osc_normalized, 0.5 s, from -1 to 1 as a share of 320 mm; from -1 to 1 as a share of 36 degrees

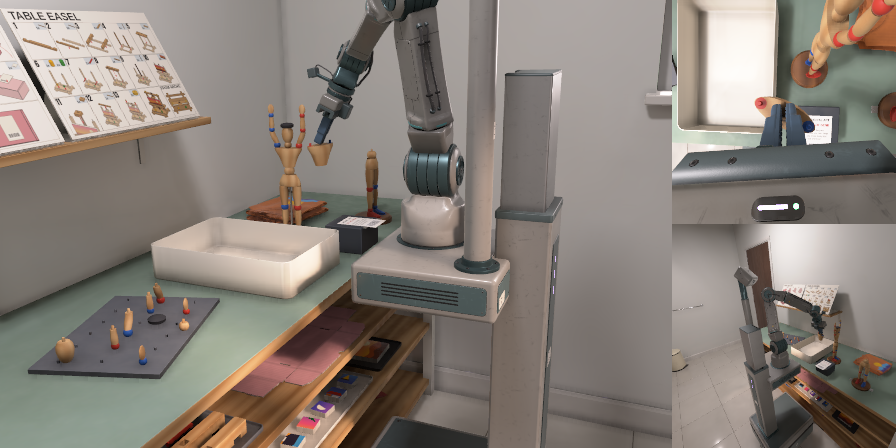R 407 -131 318, 43 5 -90, 11 -99 0, 5. Base. Camera -362 1367 564, 42 -86 -27, -90 -43 -3

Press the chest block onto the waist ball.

[-0.050, -0.437, 0.041, 0.010, -0.007, 0.376, 0.99, 0.000, 0.000, 0.000]
